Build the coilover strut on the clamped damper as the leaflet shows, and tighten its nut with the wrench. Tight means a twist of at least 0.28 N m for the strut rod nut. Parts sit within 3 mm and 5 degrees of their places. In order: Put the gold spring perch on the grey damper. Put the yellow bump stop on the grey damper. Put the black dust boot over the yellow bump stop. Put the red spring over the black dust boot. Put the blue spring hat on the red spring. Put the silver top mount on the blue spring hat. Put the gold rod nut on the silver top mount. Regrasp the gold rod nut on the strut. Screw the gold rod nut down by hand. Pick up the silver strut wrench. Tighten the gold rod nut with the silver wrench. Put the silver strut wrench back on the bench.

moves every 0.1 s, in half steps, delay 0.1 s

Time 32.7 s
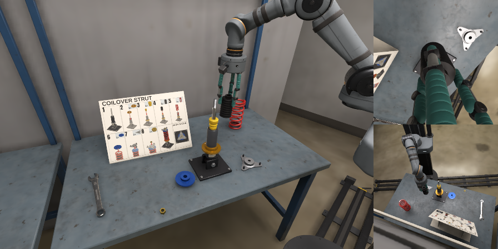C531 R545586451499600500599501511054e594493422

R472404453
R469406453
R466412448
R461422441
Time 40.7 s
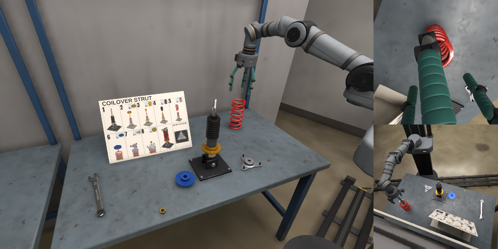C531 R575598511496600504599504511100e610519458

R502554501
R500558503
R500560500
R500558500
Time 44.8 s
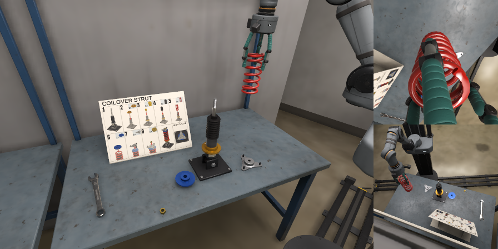C531 R576551475497600504599503512079e619484430

R500410453
R500430463
R499452476
R499474489
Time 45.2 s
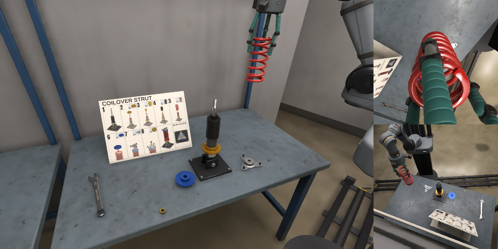C531 R576535466497600504599503512079e618481424

hold
hold
hold
hold
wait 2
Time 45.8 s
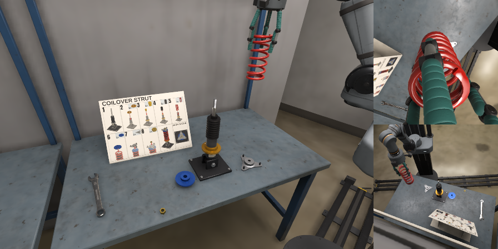C531 R575533465497600504599503511079e618481424

R503496497
hold
R503494497
hold
hold
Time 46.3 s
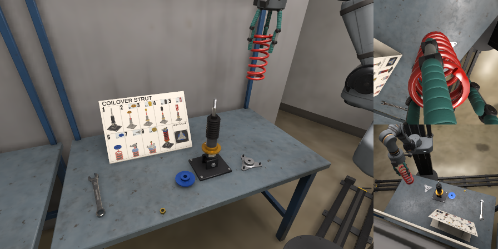C531 R576533465496600504599503511079e618481423

B500503500
B500512500
B500525500
B500537500
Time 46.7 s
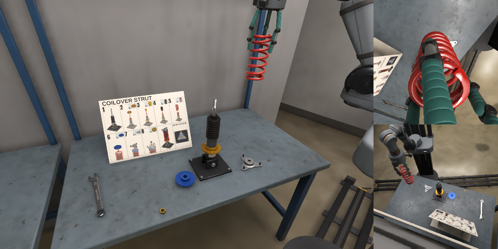C531 R574533464496600504599503511079e617481422

B500547501
B500555501
B500561500
B501563500
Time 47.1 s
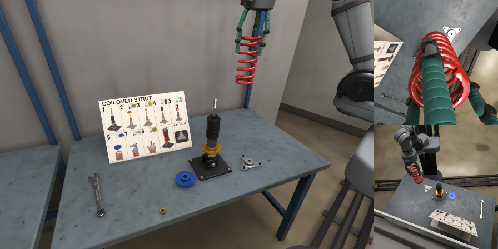C531 R557533449496600504599503512079e602481409

B501562500
B500559500
B500552500
B500543500
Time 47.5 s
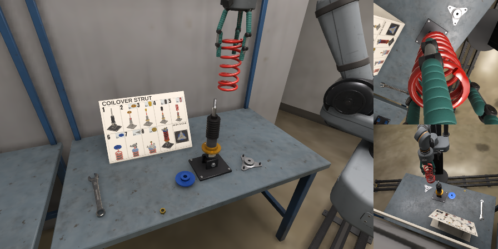C531 R537533430497600504599503512079e582481391

B500533501
B500521500
hold
hold
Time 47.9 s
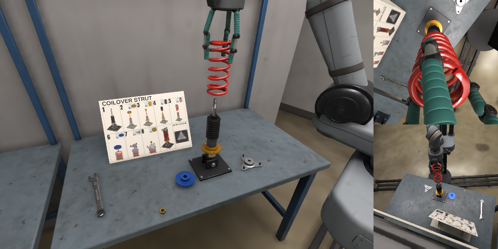C531 R527533421497600505599503512079e570481380

hold
hold
hold
hold
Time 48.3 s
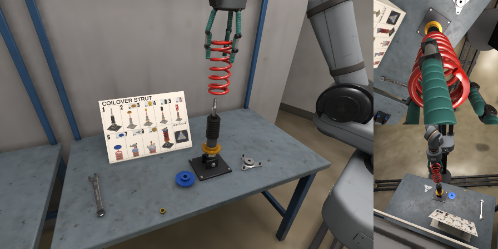C531 R529533423496600504599503512079e571481381

hold
hold
hold
hold
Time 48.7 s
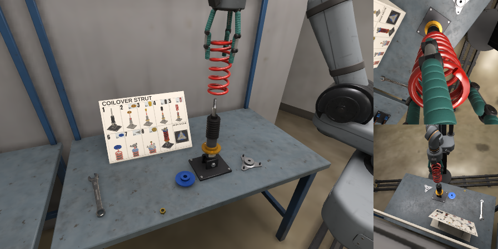C531 R528533422496600504599503512079e571481381

R495512496
R492532494500500503500
R494550495
R501558496
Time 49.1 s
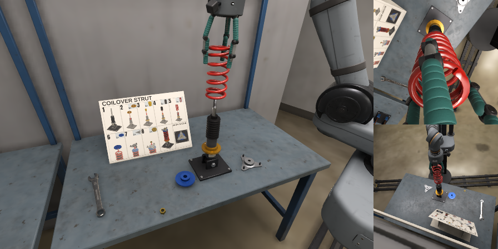C531 R527538422495600505599504512079e572480379

R504564498
R503566500
R501556498
R503544497
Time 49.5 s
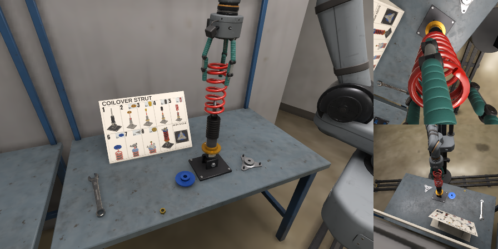C531 R527554422495600504599505512079e575479378

R503538497
R503538500
R503546500
R501554498
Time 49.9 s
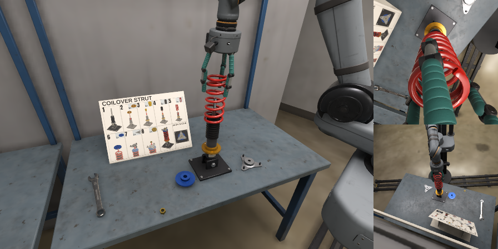C531 R527564422495600505599505512079e574479378

R501562498
R501564498
R503566497
R504564498
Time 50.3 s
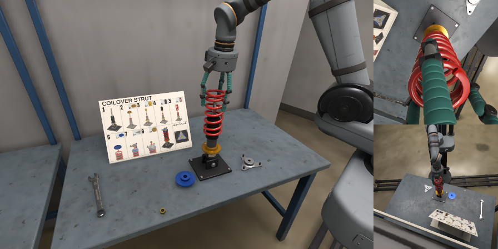C531 R527579422495600504599505512079e572481381

R503554500
R501540498
R501530498
R501524498
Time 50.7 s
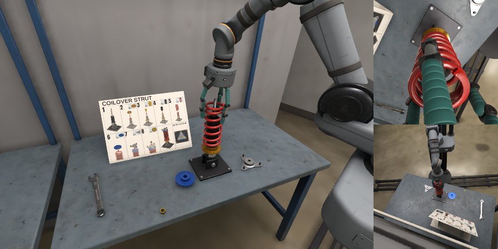C531 R527591422495600504599505512079e568484384

R501522498
R501518498
R501508498
hold
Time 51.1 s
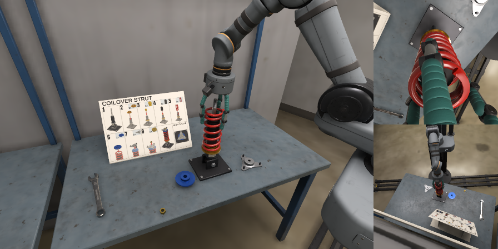C531 R527597422495600504599504512079e566486386

hold
R501500498500500500517
hold
hold
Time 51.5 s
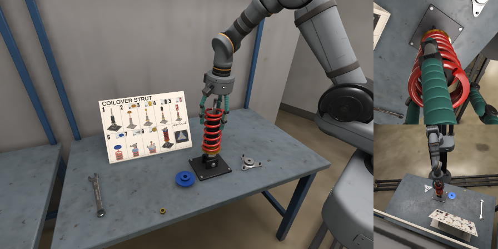C531 R527597421495600504599504512083e566486387

hold
hold
hold
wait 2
R500488500
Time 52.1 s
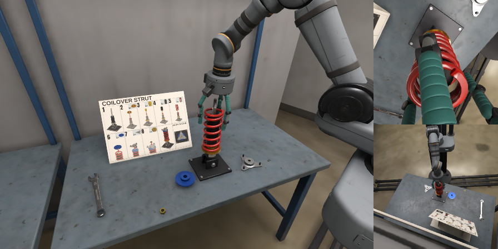C531 R527597421495600504599504512096e566486387

R500468500
R501444498
R501420498
R500404500
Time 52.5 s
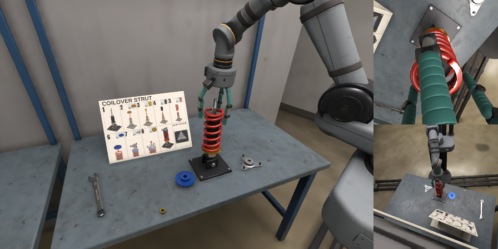C531 R527588421495600504599504512096e568484384

R498398499
R483406486
R457424467497500497500
R436460451
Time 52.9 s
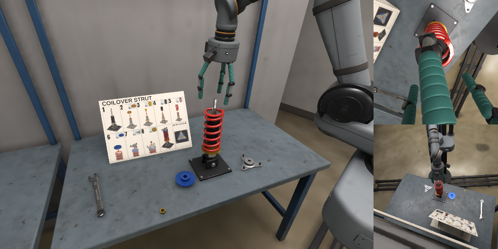C531 R525567419495600504599505512096e573480378

R423504443498500496500
R426542445
R437568454498500499500
R452584464
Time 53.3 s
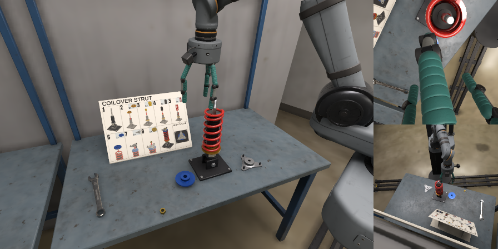C531 R510570408497600503599502512096e562482374

R461594472498500499500
R468600476
R473602480
R479602485499500502500
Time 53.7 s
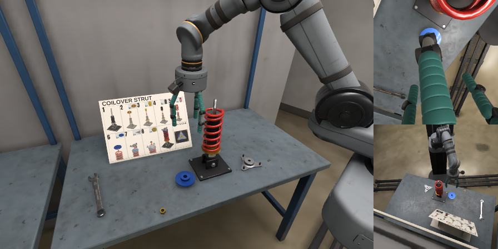C531 R502591401499600502599501511096e551488374

R483604489
R490608494499500502500
R494608498
R497604500500500500500
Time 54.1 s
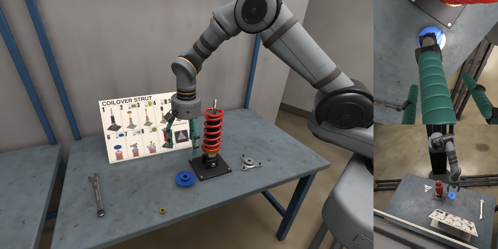C531 R499614399500600501599500511096e540498378

R499598502
R499582502
R500558500
R502534501
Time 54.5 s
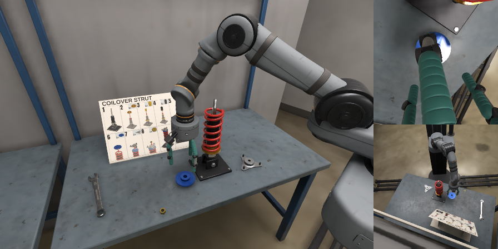C531 R499633399501600500599499511096e532511381

R502514501499500502500
hold
hold
hold
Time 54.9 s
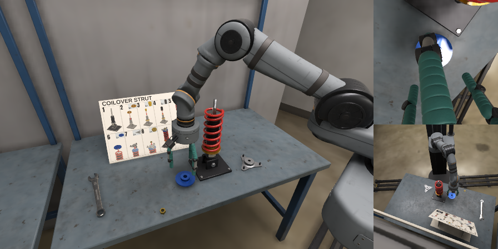C531 R499636399500600500599500511096e531514383

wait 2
R499500502
hold
R499500502
hold
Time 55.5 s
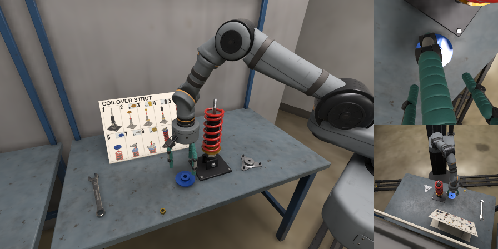C531 R499636399500600500599500511096e531514383

hold
R501518498500500500460
R501538498500500500460
R500552500500500500460
R500554500500500500463
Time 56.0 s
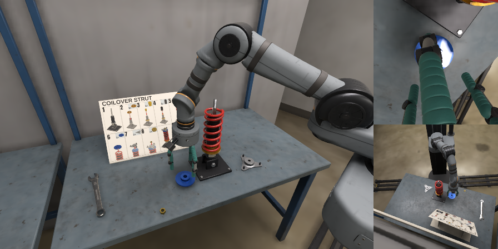C531 R499640399500600500599500511092e530517383

R500548500
R500538500
R500522500
hold
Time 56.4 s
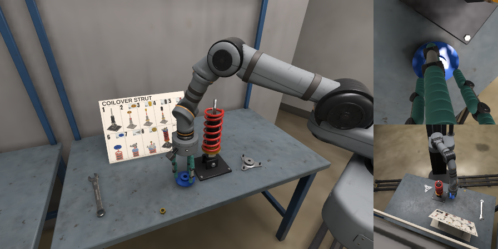C531 R499650399500600500599500511058e527526385

hold
hold
R502500501500500500480
hold
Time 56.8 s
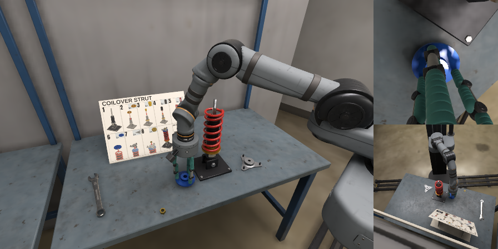C531 R499651399500600500599500511055e527527385

R500500500
hold
hold
hold
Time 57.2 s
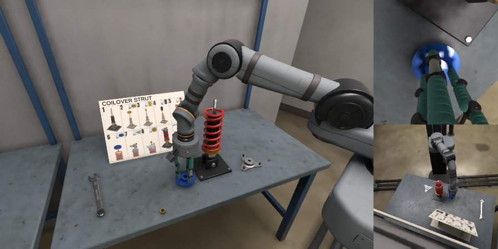C531 R499651399500600500599500511039e527527385

R500500500500500500494
hold
hold
hold
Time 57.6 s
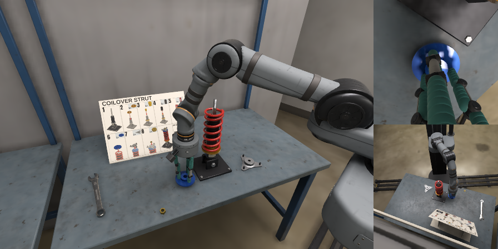C531 R499651399500600500599500511039e527527385

hold
R500480500
R500458500e515468497
R500430500
R501408498500500500500
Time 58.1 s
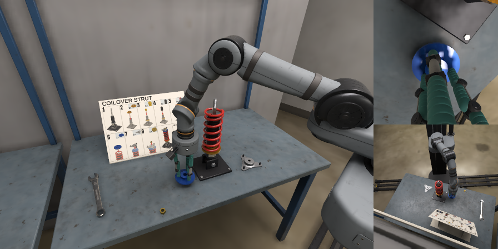C531 R499647399500600500599500511039e529523384

R501396498
R503396500
R507396504
R512394508
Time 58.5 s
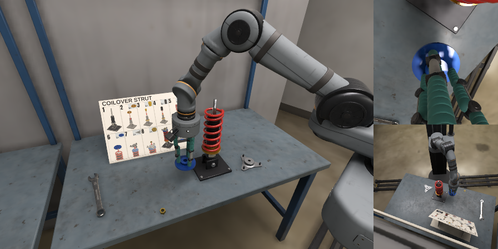C531 R499626399499600501599501512039e536507381

R517394511
R520396514
R521396515
R521396515
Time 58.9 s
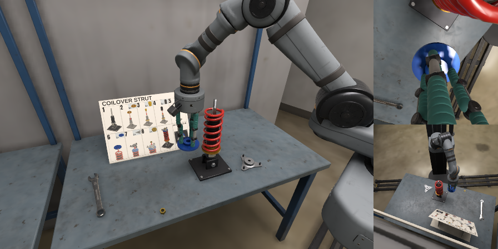C531 R502603401499600500599501511039e546494378

R520396514
R520398514
R521398518
R527400523
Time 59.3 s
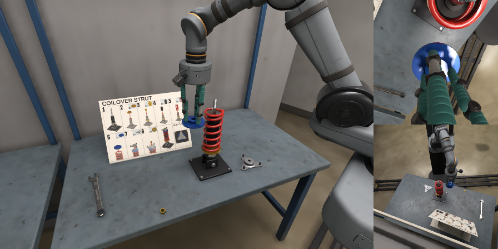C531 R506583404499600500599501511039e555486376

R543412533
R556428542
R564452551
R567472554
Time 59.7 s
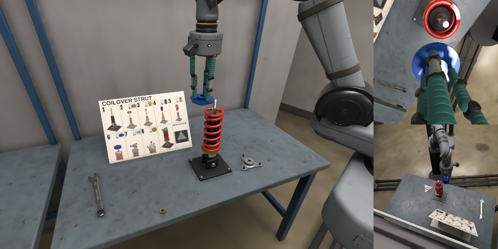C531 R515561412500600500599500511039e563482376

R555488544
R535496530
R517500514
hold
